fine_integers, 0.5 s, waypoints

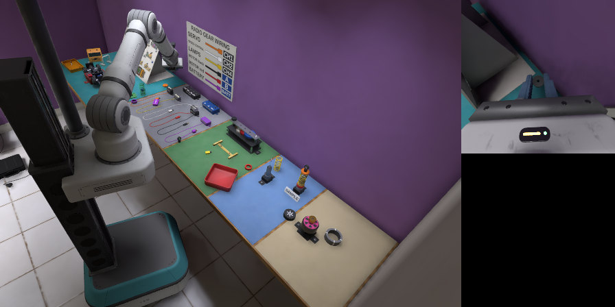R 442 714 82, 23 71 -67, 95 -30 1, 23. Base. Camera 108 -852 853, 32 66 -67, 92 -38 7
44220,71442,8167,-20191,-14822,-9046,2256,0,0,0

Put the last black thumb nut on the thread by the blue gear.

45538,64551,17421,-20299,-14647,-9167,1635,122,0,1
